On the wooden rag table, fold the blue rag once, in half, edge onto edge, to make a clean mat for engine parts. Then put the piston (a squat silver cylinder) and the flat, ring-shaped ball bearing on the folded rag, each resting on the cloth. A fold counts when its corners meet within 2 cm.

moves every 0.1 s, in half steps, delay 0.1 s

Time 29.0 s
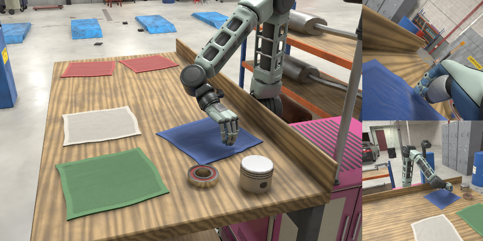C526 R535625472520594473555467424000t511544600i519536602m502542606r489542602l477544592e577534558

R508496488524500518500t499473505i502524503m500517500r500515501l500517500
R508494486526502520500t498471505i502524502m500518500r500517500l501518500e514498508
R508494486526502520500t500479503i501518501m501514500
R508494488522500518500i499508500r500507499l501506499
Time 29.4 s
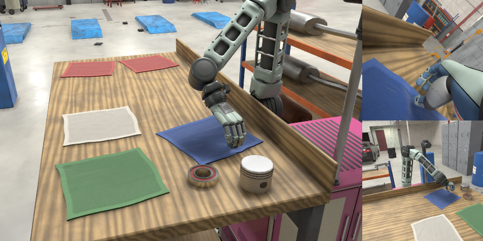C526 R536625469507599491558488419025t510520605i521558605m503559605r489559603l476561592e579534560

R504496492514500512500t501497500
Ri498501501
R502498500502500500500
Rt501500500i499500500
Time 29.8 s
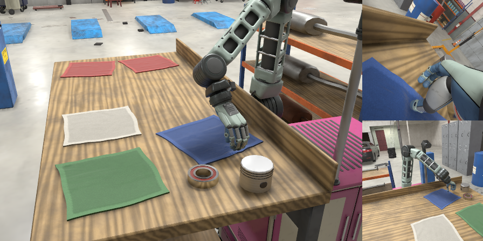C526 R536625468500600499558500419035t511515605i519563605m504563605r489563602l477565592e581534559

hold
R502504502t502500500i499500500
R502514502i499500500
R502520500
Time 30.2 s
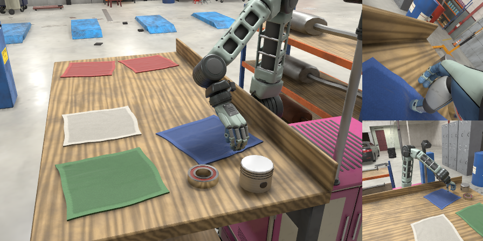C526 R536625468500600500558500419035t512515605i518563605m504563605r489563602l477565592e581534559

R502520500
R502518500
R500516500
R500512500
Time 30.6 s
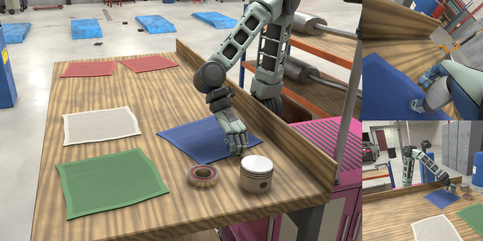C526 R536630468500600500558500419035t513515605i518563605m504563605r489563602l477565592e581534556

hold
Rt499500500
hold
Rt498502500i500499500m500498500r500499500l500498500
Rt499505500i500495500m500495500r500496500l500494500
Rm500495500
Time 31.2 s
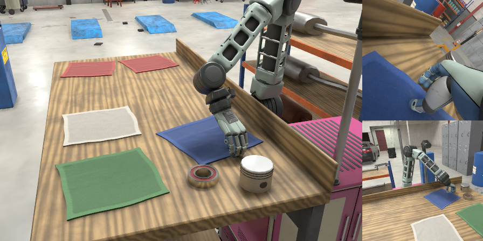C526 R536630468500600500558500419034t514516605i518562605m504562605r489563602l477564592e582535555

Rt499505500i500495500m500495500r500495500l500495500
Rt499505500i500495500m500495500r500496500l500495500
Rt499505500i500495500m500495500r500496500l500495500
Rt500506500i500495500m500495500r500496500l500495500
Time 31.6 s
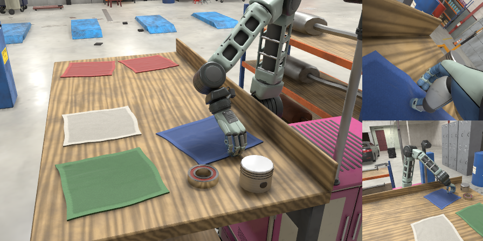C526 R536630468500600500558501419025t513518605i518556605m504555606r489557602l477557592e582535555

Rt500506500i500495500m500494500r500496500l500495500
Rt500502500i500495500m500494500r500496500l500495500
Ri500495500m500494500r500496500l500495500
Ri500495500m500494500r500496500l500495500
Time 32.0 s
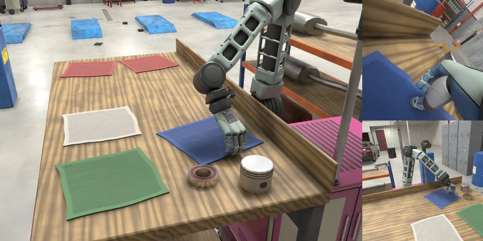C526 R536630468500600500558500419017t513520605i518550605m504549606r489553602l476551592e582535555

Ri500494500m500494500r500496500l500495500
Ri500494500m500494500r500496500l501495500
Ri500494499m500494499r500495500l501495500
Ri500494498m500495499r500495500l500495500
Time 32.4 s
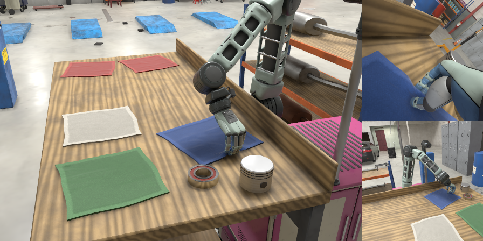C526 R536630468500600500558500419009t513520605i518543606m504541606r489547602l477544592e582535555

Rt501515497i499493498m500497498r500491500l500496500
Rt503532488i498486494m500494496
Rt506545476i498480488m501490493
R504506502t507543474i497478487m502488493
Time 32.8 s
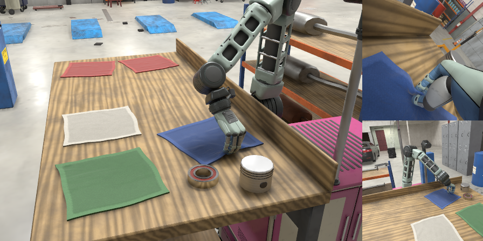C526 R536630468500600500558500419001t513525604i518539604m502538604r489539602l477540592e582535555

Rt507544473i497477485m503488493
Rm502487493
Ri496476485
Ri496475484
Rt507543473
R502500502492500494500t506544472
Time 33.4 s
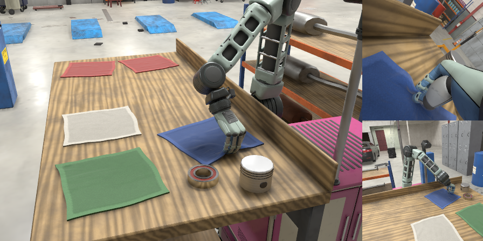C526 R536631468500600500558500419000t513527604i518540605m503538605r489538602l477540592e582535555

R500494506484500488500
R496488510478500484500
R496482512474500482500
R494480512472500480500
